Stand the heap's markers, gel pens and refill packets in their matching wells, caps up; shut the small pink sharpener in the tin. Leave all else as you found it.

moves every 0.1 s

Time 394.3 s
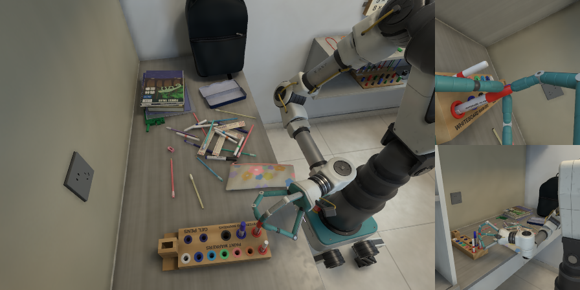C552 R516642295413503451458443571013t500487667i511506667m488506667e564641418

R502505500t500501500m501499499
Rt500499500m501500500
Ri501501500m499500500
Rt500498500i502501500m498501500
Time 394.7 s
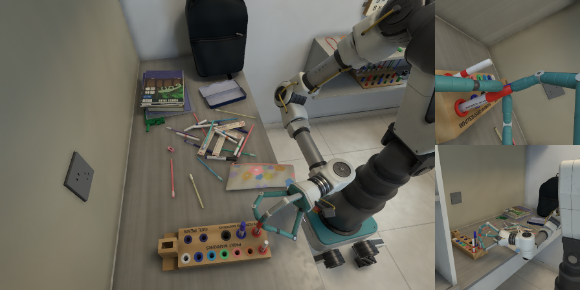C552 R516643295413503451458443571014t500486667i511506667m488506667e565641418

R501499499t500498500i503502500m497501500
Rt500497500i503502500m497502500
Ri503502500
Rt500498500
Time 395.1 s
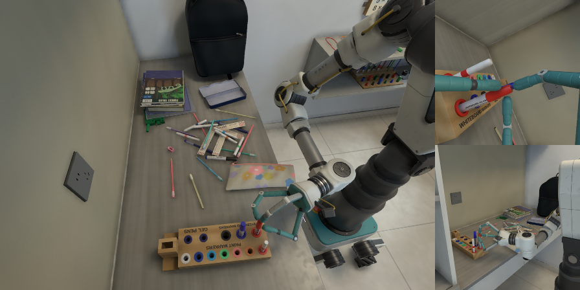C552 R516643295413503451458443571021t500483667i515508667m485508667e565641418

Rm499501500
hold
hold
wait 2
R504498501
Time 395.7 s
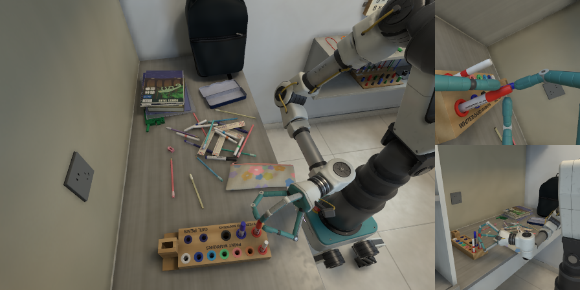C552 R516643295413503451458443571024t500482667i516509667m484509667e565641418

R508497504
R516495508
R521494512501500501500
R524493516502500500500e507499515
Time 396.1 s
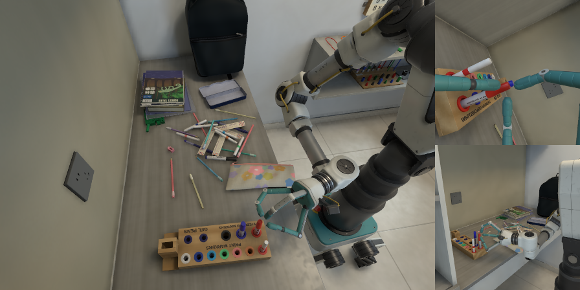C552 R520642297413504451458443571024t500482667i516509667m484509667e567642420

R522492520504498500500e504495521
R512493524508495501500e495484534
R502495529513490503500e488470548
R491496535518485509500e481452563
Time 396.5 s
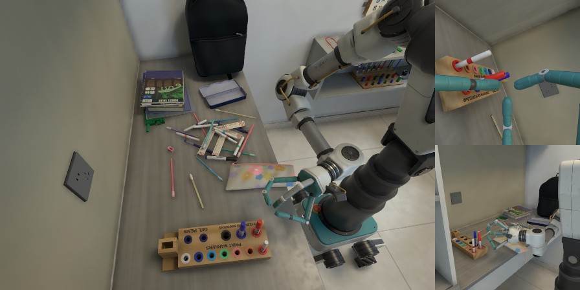C552 R525641303415506448456439566024t500482667i516509667m484509667e566638429

R485498540522481515500e480436573
R481498544527480522500e484426576
R479498546531479525500e491420571
R479498547535479528500e499419565
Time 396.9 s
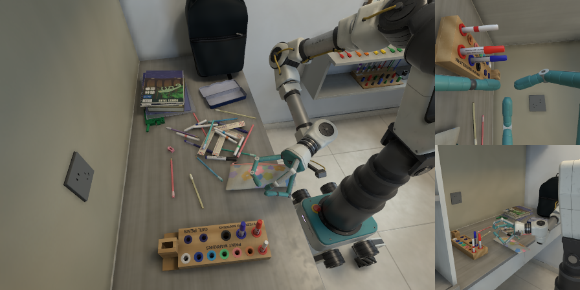C552 R520640317427508432460415533024t500482667i516509667m484509667e561616452

R478497548538480529500e507420559
R477497549539479529500
R477496549541479529500
R476495550542477529500
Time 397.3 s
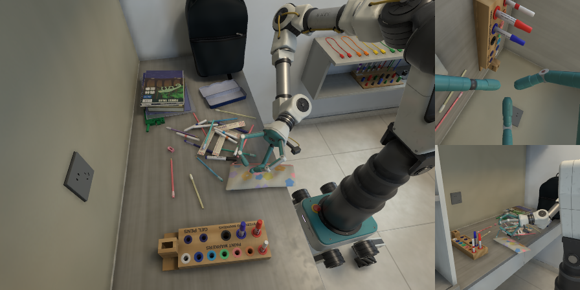C552 R514640333440519422488402485024t500482667i516509667m484509667e565591470

R477494550542477529500
R477494549541477527500
R478495547539478524500
R478495546539478522500
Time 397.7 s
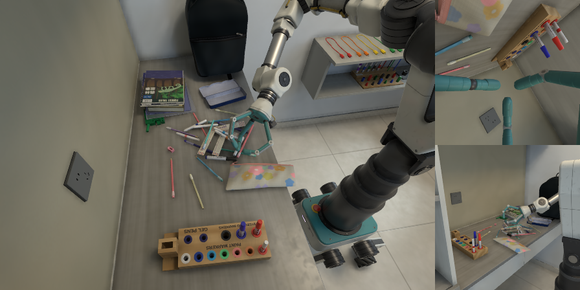C552 R507640350451540422526422444024t500482667i516509667m484509667e575574480

R477494547540477521500
R476493550541475519500
R476493552542474517500
R474494556542474513500
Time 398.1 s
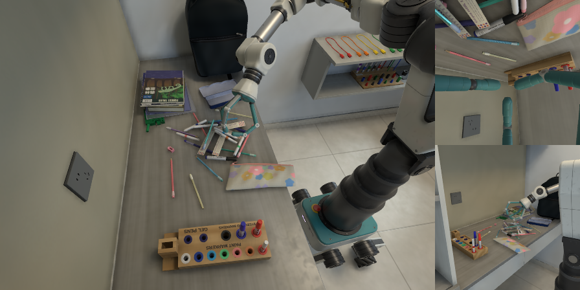C552 R499640367459563434558462428024t500482667i516509667m484509667e580568482

R472494559542474510500
R470495562540474505500
R469496563538475500500
R468502562533480492500
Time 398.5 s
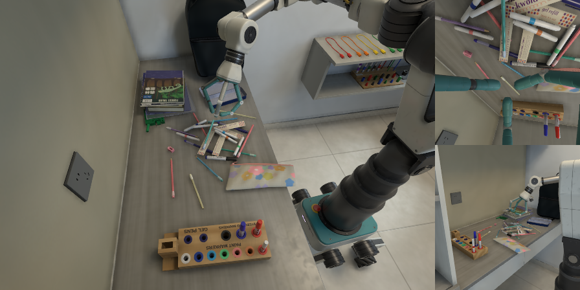C552 R490641389470585458580498440024t500482667i516509667m484509667e576567481

R468512560526488481500
R471525553518496473500
R476536543510502469500
R482543532506503473500
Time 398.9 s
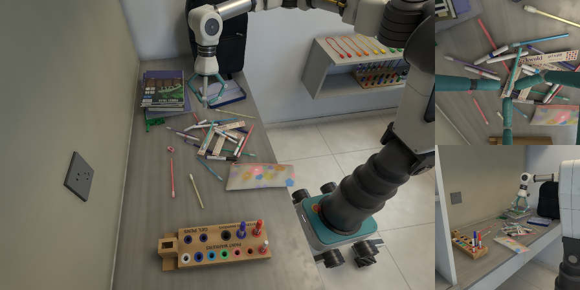C552 R482648409497597477584490447024t500482667i516509667m484509667e561570472

R489547521503502481500
R494542513502500490500
R499533506501499496500
R500520503
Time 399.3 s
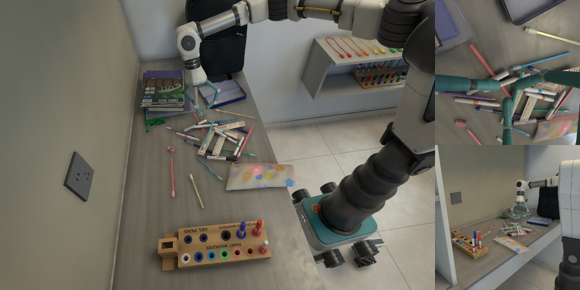C552 R480662416514597478581476446024t500482667i516509667m484509667e552576465

R501509500
hold
hold
hold
R501502499
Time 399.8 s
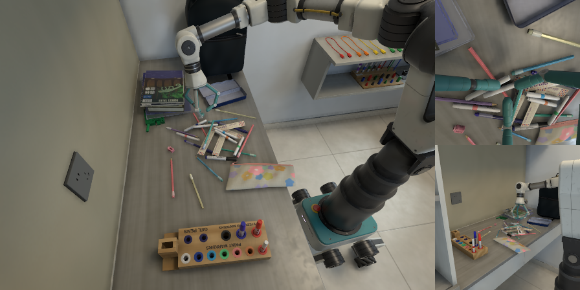C552 R480665416514597479581476447024t500482667i516509667m484509667e551577464

R502505498
R503512497
R504517496
R504520495
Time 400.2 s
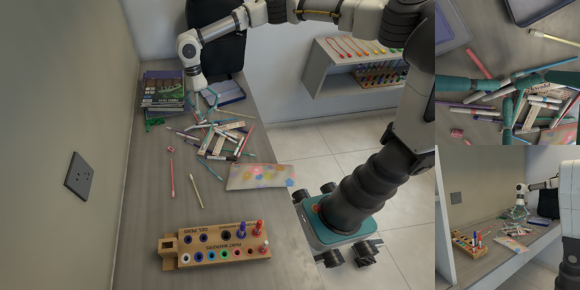C552 R480669415514597479581476447024t500482667i516509667m484509667e551579464

R504521494
R504517495
R503512496500500500500
R502506498
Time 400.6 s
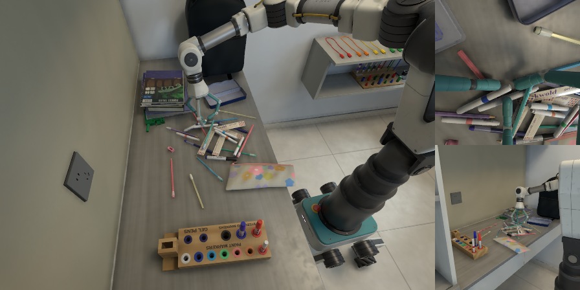C552 R481675414514597479581476447024t500482667i516509667m484509667e551581463

hold
hold
Rt500502500i498499500m502499500
Rt500504500i496498500m504498500
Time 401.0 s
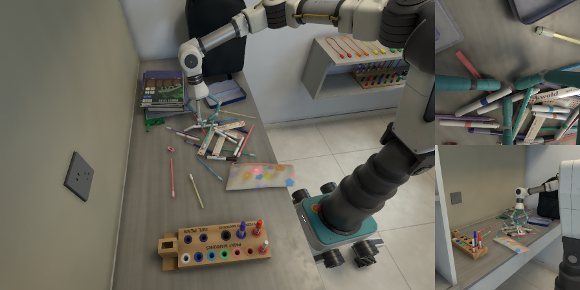C552 R481676414514597479581476447023t500482667i515509667m484509667e551581462

Rm504498500
Rt500504500i496498500m504498500
Rt500504500i496498500m504498500
Rt500504500m504498500
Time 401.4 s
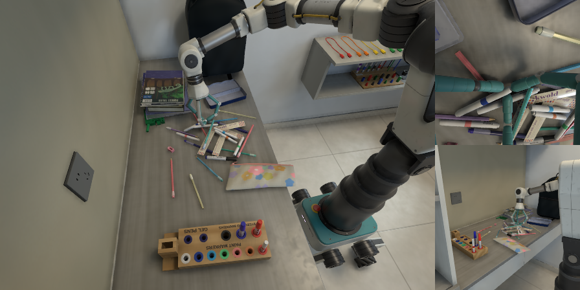C552 R481676414514597479581476447011t500488667i510506667m489506667e551581462

Rt500504500i496498500m504497500
Rt500500501i499500500m501499499
Rt500502498i497498498m503497497
Rm504497497
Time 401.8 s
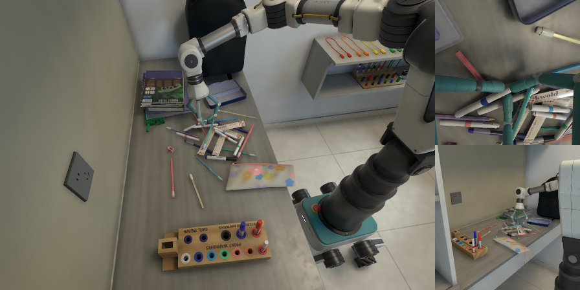C552 R481676414514597479581476447009t500489668i509505667m490506668e551581463

Rt500503498
hold
Rt500502499
hold
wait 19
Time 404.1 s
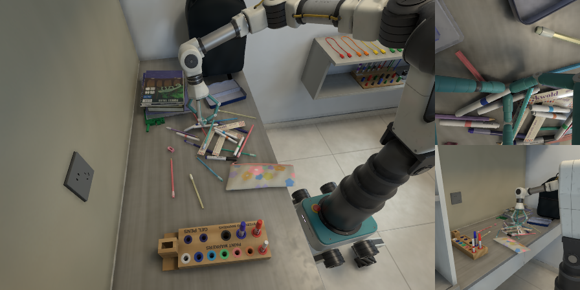C552 R481676414514597479581476447008t500489667i508505667m490506668e551581462

R502496499
R502492499t500501500i498500499m503497497
R501485499
R501481499
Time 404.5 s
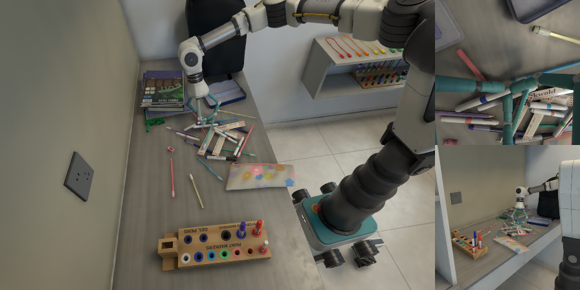C552 R481673414514597479581476447009t500489667i508505666m490506667e551581463

R501482499i499499500
R501485499
R501490499
hold
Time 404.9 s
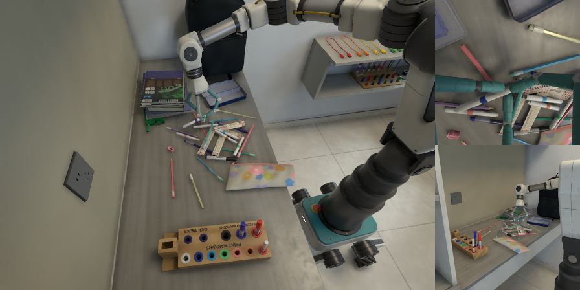C552 R481669413514597479581476447009t500489667i508505667m490506667e551579464

hold
hold
R501494499
R501488499
R501475499
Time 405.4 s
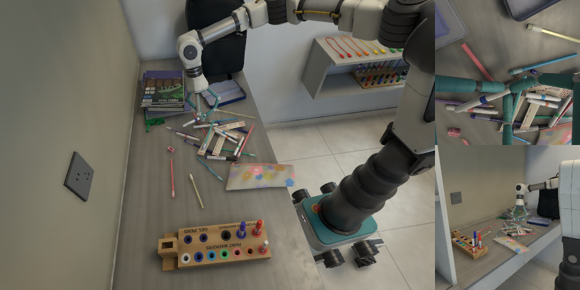C552 R481667413514597479581476447009t500489667i508505667m490506667e551579464

R501462498
R501451493499503499500e500484503
R502445484497507498500
R502444468493514495500
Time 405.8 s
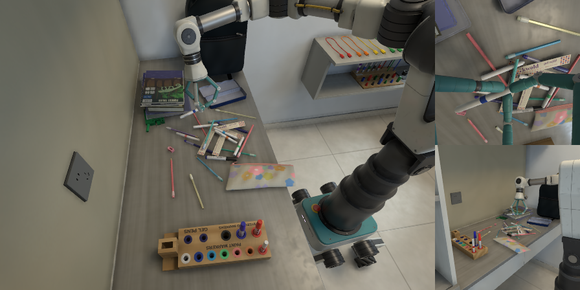C552 R481654412514596477579475444009t500489667i508505667m490506667e552574465

R502445451489522493500
R502452431484530488500
R502461415481536484500
R503476403478540478500
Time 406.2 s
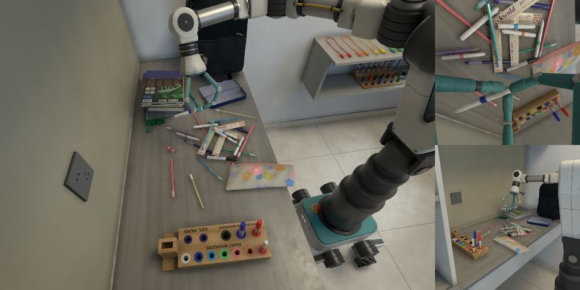C552 R481637387514588455552455427009t500489667i508505667m490506667e549573463

R502489397477541474500e488522483
R503498395476540470500e486528479
R502502394476538467500
R503504394475535464500
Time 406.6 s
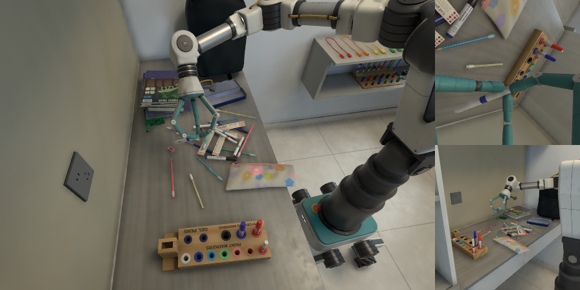C552 R481634350514567428499427432009t500489667i508505667m490506667e544581456

R503505393475532461500
R503505393475528459500i500499500m503497498
R502506393476525458500
R503507396477520459500
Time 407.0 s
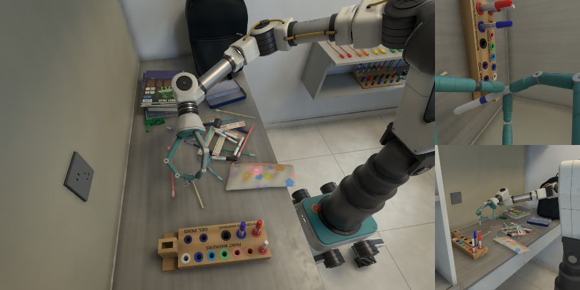C552 R480634314513538408446425462009t500488667i509505667m490506667e539596442

R503508400479516462500
R504509412483511469500
R504509424487508477500
R505508442492505486500
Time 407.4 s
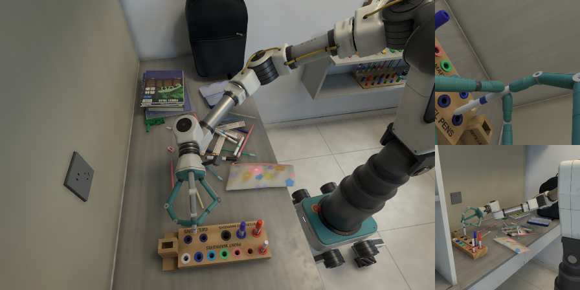C552 R480635285511515402419443483009t500488667i509505667m490506667e536612422

R505507457496503492500
R504504472
R503503483
R502501491
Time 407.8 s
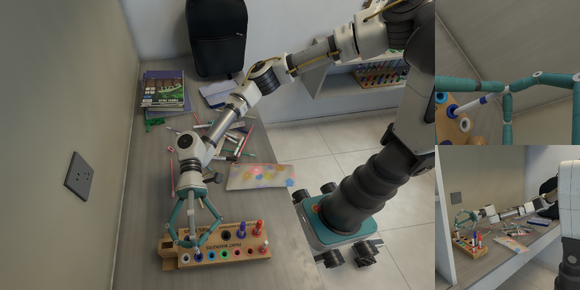C552 R481637276510512401416447485009t500488667i509505667m490506667e536616412

hold
hold
hold
R502501499499500500500
R501502499497500499500
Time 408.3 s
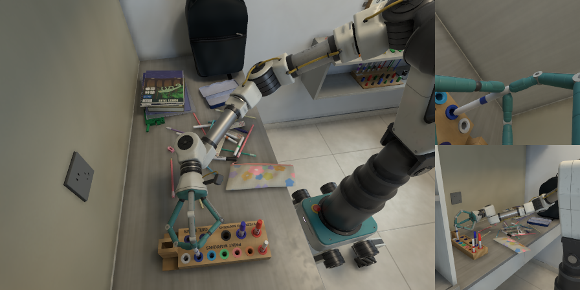C552 R481637275510512401417447486009t500488667i509505667m490506667e536616412

R501503498496500499500
R501502498496500499500
hold
R501501500
